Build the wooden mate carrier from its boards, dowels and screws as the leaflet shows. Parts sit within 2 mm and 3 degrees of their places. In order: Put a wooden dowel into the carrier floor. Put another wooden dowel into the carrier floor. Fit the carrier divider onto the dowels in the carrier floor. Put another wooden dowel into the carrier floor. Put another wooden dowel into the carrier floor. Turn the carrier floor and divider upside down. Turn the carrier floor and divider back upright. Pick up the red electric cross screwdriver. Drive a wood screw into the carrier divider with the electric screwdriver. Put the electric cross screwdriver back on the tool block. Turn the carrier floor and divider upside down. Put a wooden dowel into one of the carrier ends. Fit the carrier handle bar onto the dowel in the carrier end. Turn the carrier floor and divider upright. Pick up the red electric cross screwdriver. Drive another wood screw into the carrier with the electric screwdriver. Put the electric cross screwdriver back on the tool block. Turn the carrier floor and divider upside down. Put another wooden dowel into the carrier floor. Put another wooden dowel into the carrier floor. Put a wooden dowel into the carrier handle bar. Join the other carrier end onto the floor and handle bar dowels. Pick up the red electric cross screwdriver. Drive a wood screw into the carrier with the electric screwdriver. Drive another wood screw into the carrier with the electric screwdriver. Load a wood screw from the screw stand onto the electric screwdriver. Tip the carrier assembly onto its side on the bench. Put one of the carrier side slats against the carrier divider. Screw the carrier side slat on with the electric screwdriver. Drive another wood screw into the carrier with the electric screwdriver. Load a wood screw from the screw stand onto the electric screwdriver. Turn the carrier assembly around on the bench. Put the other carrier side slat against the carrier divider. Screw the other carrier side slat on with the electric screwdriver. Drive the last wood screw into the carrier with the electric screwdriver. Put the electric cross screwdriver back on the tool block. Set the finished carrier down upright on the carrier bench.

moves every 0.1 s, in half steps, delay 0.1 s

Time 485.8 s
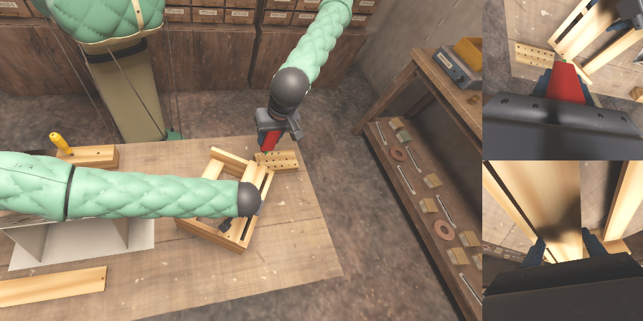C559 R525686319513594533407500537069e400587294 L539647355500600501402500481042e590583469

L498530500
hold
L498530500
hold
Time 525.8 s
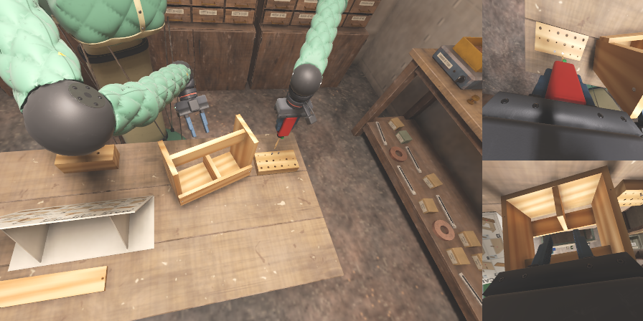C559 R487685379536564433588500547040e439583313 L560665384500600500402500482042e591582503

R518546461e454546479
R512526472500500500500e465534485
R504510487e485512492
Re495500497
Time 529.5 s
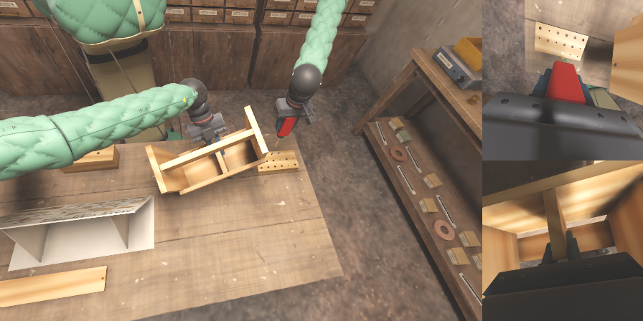C559 R505669353542586471590464524016e390584291 L560665384500600500402500482042e591582503

R543488473564524492500e451526495
R541502478563524499500e472532502
R543510479563524503500e489534506
R544520481561524505500e504544512
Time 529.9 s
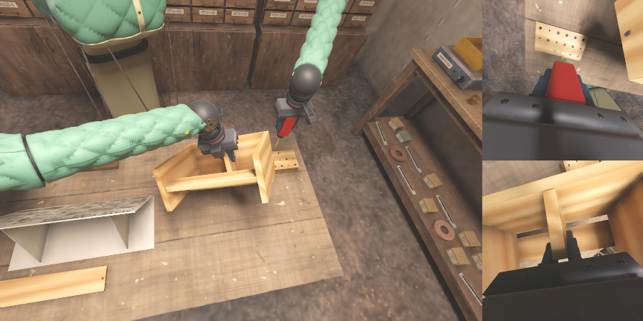C559 R515670348540591508591461489016e382591291 L561665384500600500402500482042e591582504

R546530483560524509500e519554517
R546538485557522514500
R549546487555520518500
R547554489549518519500
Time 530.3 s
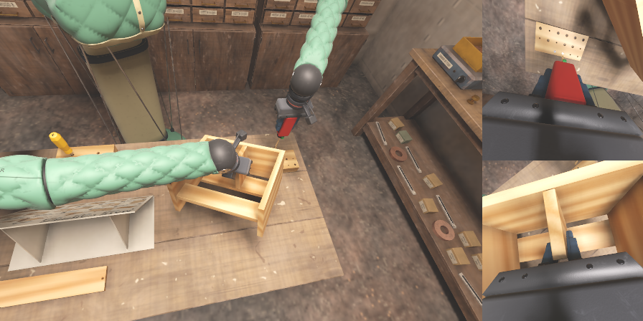C559 R525680345534584542591482462016e385604295 L560665384500600500402500482042e591582504

R545556493539514516500
R538554496524510511500
R528550500511504506500e554544536
R514544498e543532528
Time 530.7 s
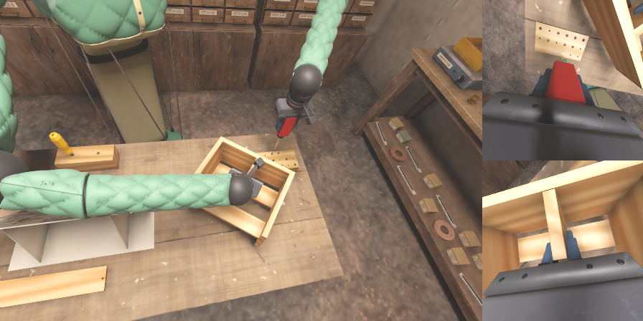C559 R533693344530576557589499453016e394617303 L561665384500600500402500482042e591582504

R502534500e532524522
R496524499e520520515
R496514501e520514513
Re520508511
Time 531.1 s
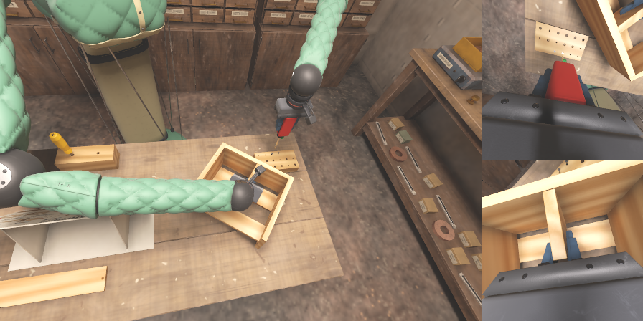C559 R534700344530576557589500454016e396620305 L560665384500600500402500482042e591582504

R498500500500500500524
hold
hold
hold
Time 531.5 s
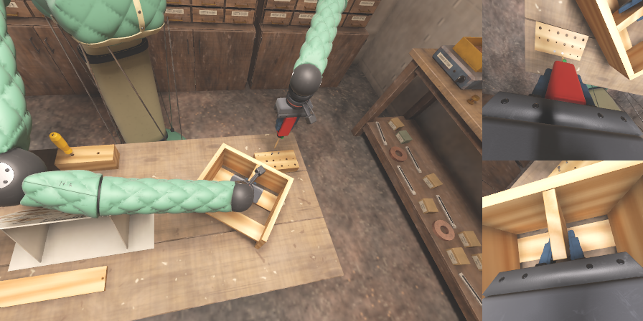C559 R534700344530576557589500454040e396621305 L560665384500600500402500482042e591582503

hold
R496498501
R496496501
R491484491
R485466480
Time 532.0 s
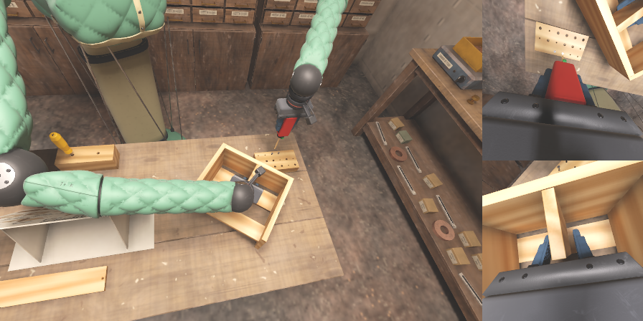C559 R534700344530576557589500454040e396620305 L560665384500600500402500482042e591582503

R476444461e487472482
R468428450e480462475
R461430439496498499500
R452436436493490497540
